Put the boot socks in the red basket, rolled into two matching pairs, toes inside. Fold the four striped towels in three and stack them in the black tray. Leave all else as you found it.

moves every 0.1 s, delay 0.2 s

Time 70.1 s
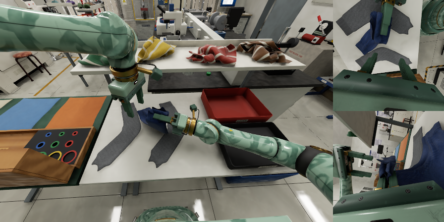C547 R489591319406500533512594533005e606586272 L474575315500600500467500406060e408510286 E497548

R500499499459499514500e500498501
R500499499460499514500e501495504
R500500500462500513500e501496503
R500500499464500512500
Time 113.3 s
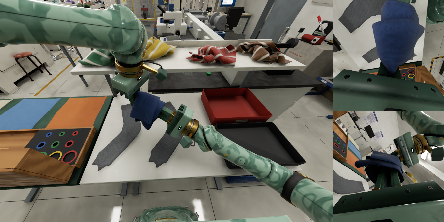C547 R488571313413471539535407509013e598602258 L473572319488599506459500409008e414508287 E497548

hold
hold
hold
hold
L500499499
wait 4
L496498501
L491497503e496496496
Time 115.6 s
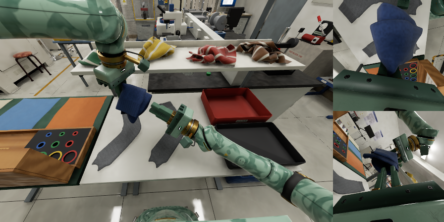C547 R488571313413471539535407509013e598602258 L462569324488599506459500409008e406507283 E497548

L500500499
hold
hold
hold
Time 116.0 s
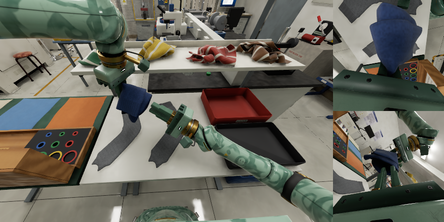C547 R488571313413471539535407509013e598602258 L462569324488599506459500409008e406507283 E497548

hold
hold
hold
hold
hold
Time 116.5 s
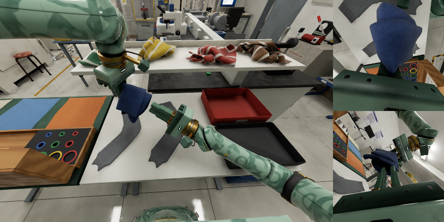C547 R488571313413471539535407509013e598602258 L462569324488599506459500409008e406507283 E497548

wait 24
R500500499520507491503
R500500499540514482506
R500499499549516478500
R500499500549516478503
R500500500548516479500
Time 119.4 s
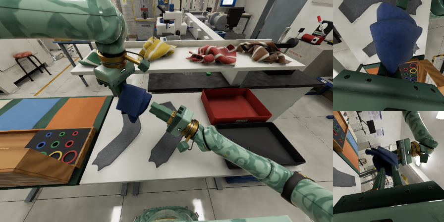C547 R488571313413471539522405479019e598602258 L462569324488599506459500409008e406507283 E497548

R500500499548517479503
R500499499549517478500
R500499499549516478503
R500500500548516478500
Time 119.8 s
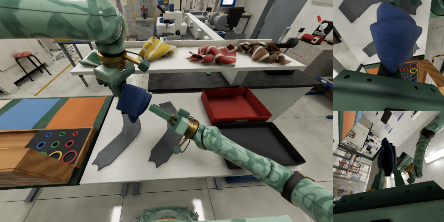C547 R488571313413471539483442420025e598602258 L462569324488599506459500409008e406507283 E497548

R500500500548516479503e510485516
R500499499548516478500
R500500499548517478504
R500499499549517478500
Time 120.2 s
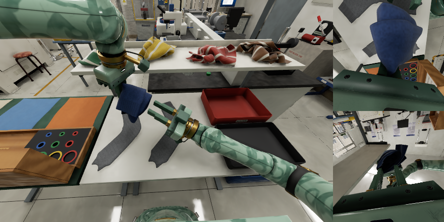C547 R488571313413471539454526415031e602596264 L462569324488599506459500409008e406507283 E497548

R500500499549516478500
R499499500549516478503
R499499500549516478506
R500499499549517478500
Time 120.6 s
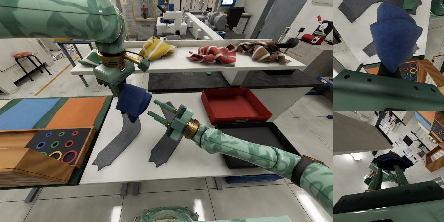C547 R488571313413472540456580460035e604592267 L462568324488599506459500409008e406507283 E497548

R500500499548517478503
R500500499549517478500
R500500500549516478503
R500500500549516478500
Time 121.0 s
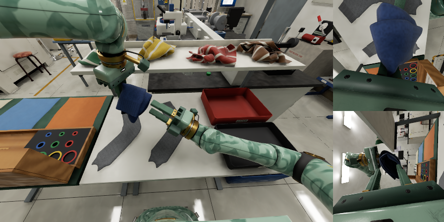C547 R488570313413471540484593533044e604591269 L462568324488599506459500409008e406507283 E497548

R500499499548517478503
R500499499549517478500
R500500499549516478500
R500500500549516478500
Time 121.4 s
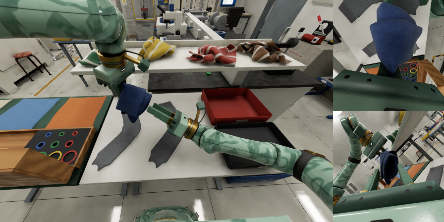C547 R488571313413471540523547585050e604590270 L462568324488599506459500409008e406507283 E497548

R500499500548517478500e501497502
R500499499548517478500
R500500499549517478500
R500500499550517478500
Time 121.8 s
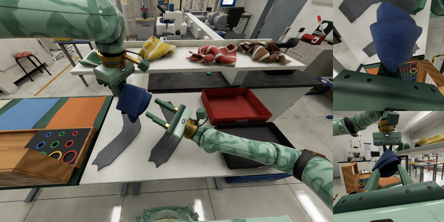C547 R488570313413471540548462579050e605589271 L462568324488599506459500409008e406507283 E497548

R500499500549517478500
R500499499548516478500
R500500499549516478500
R500500499549517478500
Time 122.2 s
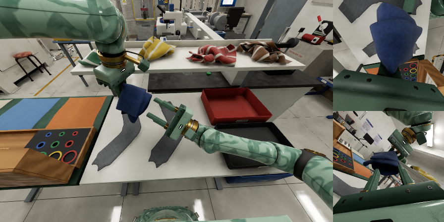C547 R488571313413471539542414528050e605589270 L462569324488599506459500409008e406507283 E497548

R500500500546516480500
R500499499533511486500
R498497497518505493500e496507495
R494494494511501497500e480536472
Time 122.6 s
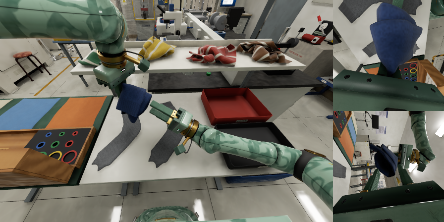C547 R488571313413471539510410457050e605589270 L462569324488599506459500409008e406507283 E497548

R500499500509503496500e470553451
R506504505507505495500
R505502503507505496500
R501500500508504497500e501499500
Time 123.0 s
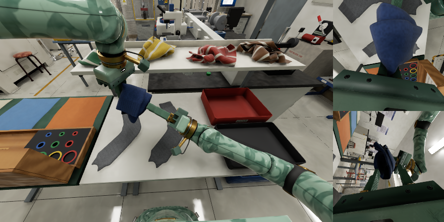C547 R487570312412471538500421438050e598602259 L462569324488599506459500409008e406507283 E497548

R500500499509503497500
R500499499509502496500
R500499500508503496500
R500499499508503496500
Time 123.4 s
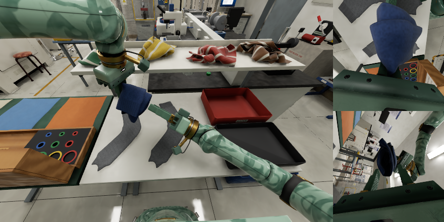C547 R488571313413471539491431428050e598602258 L462569324488599506459500409008e406507283 E497548

R500500499519506491500
R500500500535512485500
R500500500545515480500
R499499499548516478500
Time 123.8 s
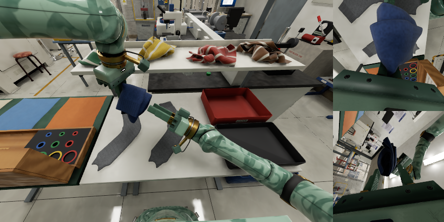C547 R488571313412472539482444419050e598603258 L462569324488599506459500409008e406507283 E497548

R500499499549516478500
R500500499549517478500
R500500499548517479500
R500499499549516478500
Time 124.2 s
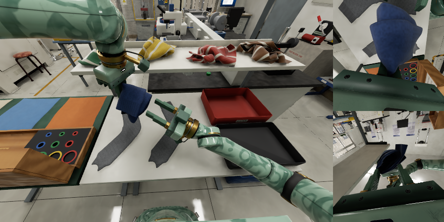C547 R488571313412472539454525415050e598602258 L462569324488599506459500409008e406507283 E497548

R500499500549516478500
R500500500549516478500
R500500499549517478500
R500500499549517478500
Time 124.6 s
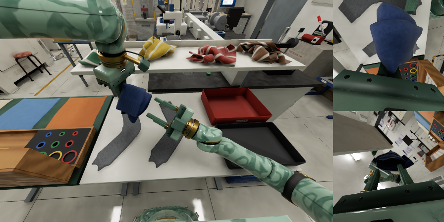C547 R488571313413472540456580459050e598602259 L462569324488599506459500409008e406507283 E497548

R500500499536512484500e504494506
R500500500517505492500
R500499500
hold
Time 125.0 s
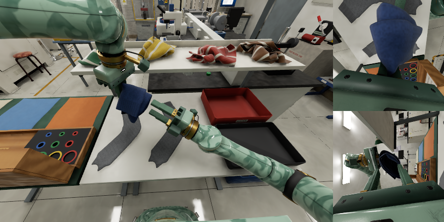C547 R488571313413471540481595526050e599601260 L462569324488599506459500409008e406507283 E497548

R500499499500500500500
L499500499501498500500
L498500499501497499500
L495501499502494498500
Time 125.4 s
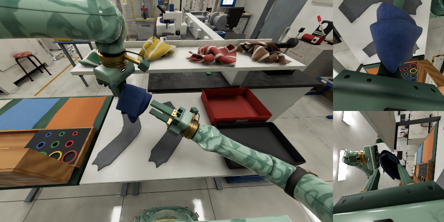C547 R488571313413472540483594529050e600599261 L462569324488599506459500409008e406507283 E497548

L492503498504491496500
L489504497505488495500
L487504496505486495500
L487504497506485495500
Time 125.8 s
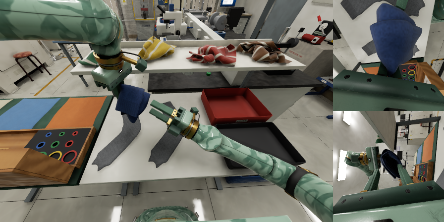C547 R488571313413472540483594529050e600599261 L459570323491599509469506405008e401508280 E497548

L487504497506485494500
L487503497505486494500
L488503497505487495500
L491503498504490497500
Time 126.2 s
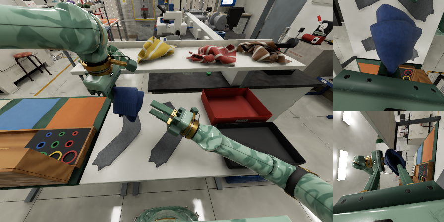C547 R488571313413472540483594529050e600599261 L454571322496599515487514402008e395509277 E497548

L494502498503493498500
L496500499502496498500
L498500499501498499500
hold
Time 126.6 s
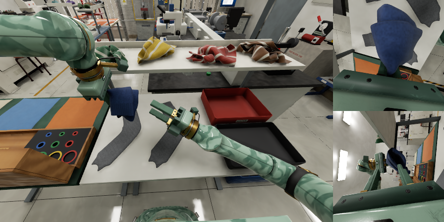C547 R488571313413472540483594529050e600599261 L450573321499598520503520402008e389511273 E497548

L501500500
L501499500
hold
hold
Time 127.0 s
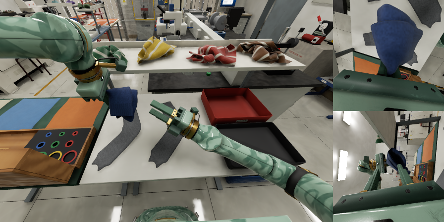C547 R488571313413472540483594529050e600599261 L450573321499598521505521402008e389511272 E497548

hold
R498500497502499498500
R495501494504496496500
R493503491506493493500
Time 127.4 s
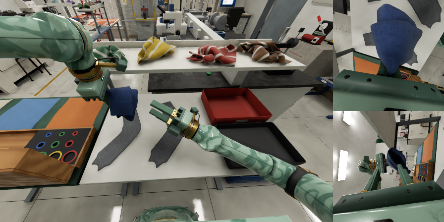C547 R488571313413472540483594529050e600599262 L450573321499598521504521402008e389511272 E497548

R492506489507491489500
R492510487509489485500
R496516488510488481500
R501522490511488478500e514467522
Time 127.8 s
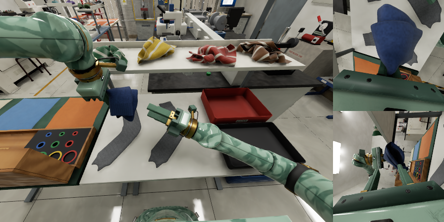C547 R485573309406480528491593537050e603593268 L450573321499598521504521402008e389511272 E497548

R508527495512489474500e515463521
R516532501512491471500e516458519
R527534510511494469500e518453516
R539533519511497467500e518451511
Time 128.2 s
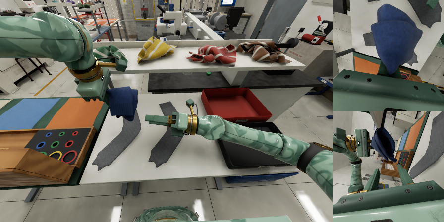C547 R485581306401505513511586549050e608582275 L450573321499598521504521402008e389511272 E497548

R550529528510501466500e518451506
R559523534509505467500e517452501
R566516538508509468500e517454496
R571508539508513470500e516458491
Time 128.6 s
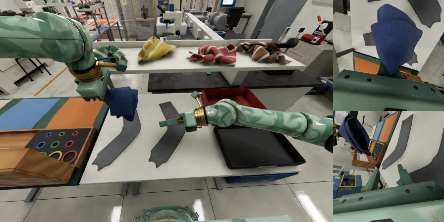C547 R501595314413548513544565562050e615562279 L450573321499598521504521402008e389511272 E497548

R572500537507515473500e516463487
R571493533507516477500e512469486
R567489529506516480500e513473484
R561486523505516483500e509478486
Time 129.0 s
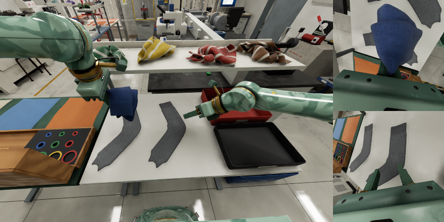C547 R531599329444576532576532557050e622545275 L450573321499598521504521402008e389511272 E497548

R552486517504514487500e507482487
R543487512504512490500
R531490508503509493500
R519493505501506495500
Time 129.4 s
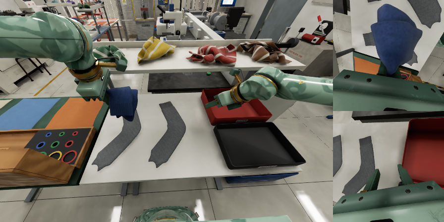C547 R557593340472584547592508539050e627535268 L450573321499598521504521402008e389511272 E497548

R509497502
R502499500501501499500
R500500499
R500500499500500500500
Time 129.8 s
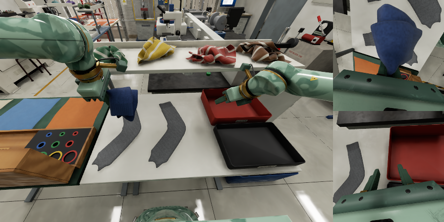C547 R567591342483584551595500531050e629534266 L450573322499598521504521402008e389511272 E497548

hold
hold
hold
hold
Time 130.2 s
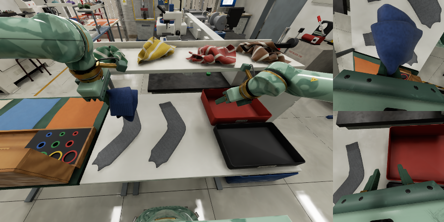C547 R567591342484584552595500530050e629534266 L450573322499598521504521402008e389511272 E497548

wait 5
B500499500
B500498500
R500499500 B500496500
B500495500
B500494500
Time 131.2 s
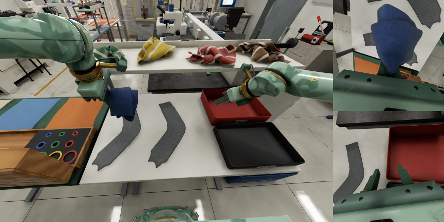C547 R567591342484584552595500530050e629534266 L450573322499598521504521402008e389511272 E497548

B500493500
B500492500
B500491500
B500491500
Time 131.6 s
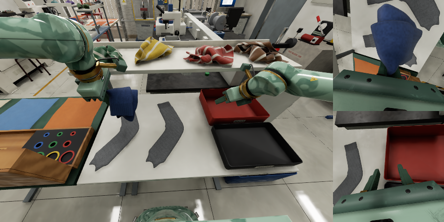C547 R567591342484584552595500530050e628534266 L450573322499598521504521402008e389511272 E497548

B500490500
B500490500
B500489500
B500489500
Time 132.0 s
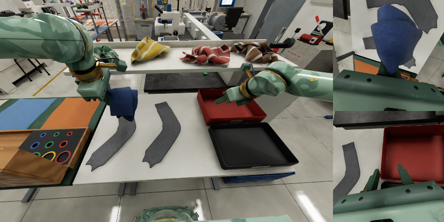C547 R567591342484584552595500530050e628534266 L450573322499598521504521402008e388511272 E497548

B500489500
B500490500
B500490500
B500490500
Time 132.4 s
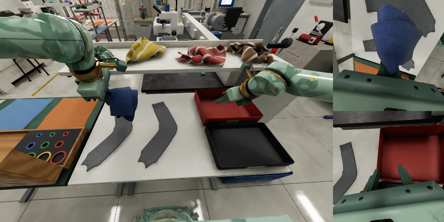C547 R566591342484584552595500530050e628534266 L450573322499598521504521402008e388511272 E497548

B500490500
B500491500
B500492500
B500493500
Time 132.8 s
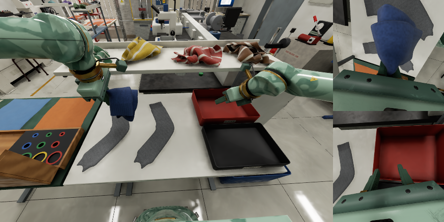C547 R567591342484584552595500530050e628534266 L450573322499598521504521402008e388511272 E497548

B500494500
B500496500
B500497500
hold
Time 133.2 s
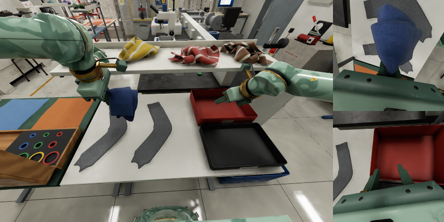C547 R566591342484584552595500530050e628534266 L450573322499598521504521402008e389511272 E497548

hold
B500499500
B500498500
B500497500
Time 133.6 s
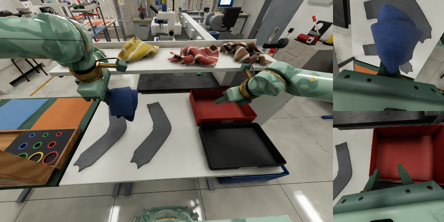C547 R567591342484584552595500530050e629534266 L450573322499598521504521402008e389511272 E497548

B500496500
B500495500
B500493500
B500492500
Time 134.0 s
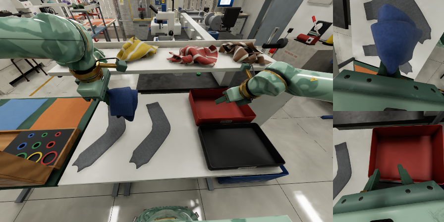C547 R567591342484584552595500530050e628534266 L450573322499598521504521402008e389511272 E497548

B500492500
B500491500
B500490500
B500490500
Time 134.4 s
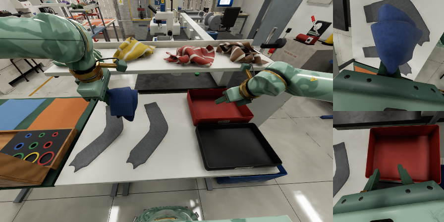C547 R566591342484584552595500530050e628534266 L450573322499598521504521402008e388511272 E497548

B500490500
B500489500
B500489500
B500489500
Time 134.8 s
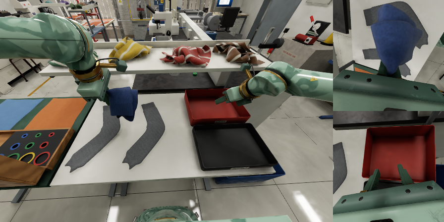C547 R567591342484584552595500530050e628534266 L450573322499598521504521402008e388511272 E497548

B500490500
B500490500
B500490500
B500491500
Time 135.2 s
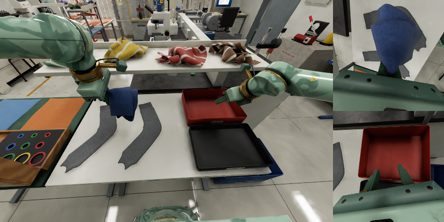C547 R566591342484584552595500530050e628534266 L450573322499598521504521402008e388511272 E497548

B500492499
B500493499
B500494500
B500495501
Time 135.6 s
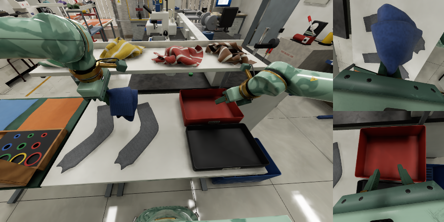C547 R567591342484584552595500530050e628534266 L450573322499598521504521402008e388511272 E497548

B500496500
B500497500
hold
hold
